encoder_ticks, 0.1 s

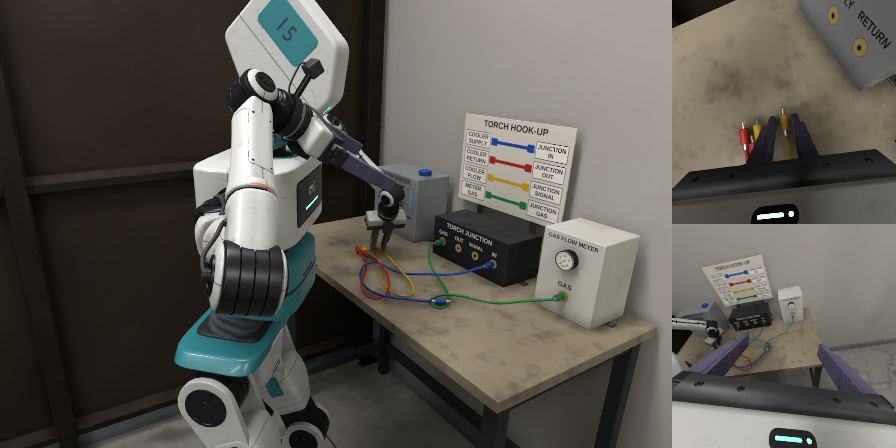R joints 98 61 -19 139 -67 89 66, 292 -130 1285, 62 61 -50, 55 -79 -29, 128. L joints 9 104 -44 117 65 -76 -36, 231 601 839, -20 47 -86, 92 40 0, 28. Torso joints 357. Base. Camera 411 -998 1470, -19 93 -33, 98 21 1
3159,2739,1829,3630,1288,3064,2800,128,2150,3231,1542,3374,2791,1181,1642,28,357,0,0,2048

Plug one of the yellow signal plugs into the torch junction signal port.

3159,2739,1830,3630,1288,3063,2800,128,2149,3224,1549,3377,2788,1170,1647,28,357,0,0,2048
